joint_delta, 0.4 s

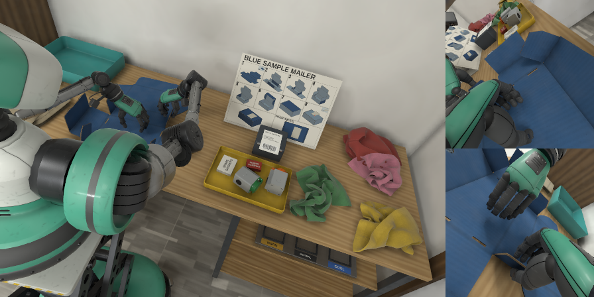R joints 65 13 -34 38 72 -82 -86, 621 -134 41, 5 1 -100, -1 100 1, 17, tips 15 31 124, 21 63 125, 4 63 125, -12 63 121, -27 65 109. L joints 50 14 -46 75 67 -76 -51, 513 -19 35, 0 1 -100, -2 100 1, 51, tips 15 -14 124, 21 -80 126, 4 -80 125, -13 -81 122, -28 -82 109. Torso joints 255. Base. Camera -229 -397 854, 67 1 -75, 17 -98 14

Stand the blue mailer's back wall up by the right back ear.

R545464496395500486486487t501513497i500495499m501497499r500498500l500498500 L479503498482502523463500t500500500i500500500m500501500r500501500l500500500 B500500500
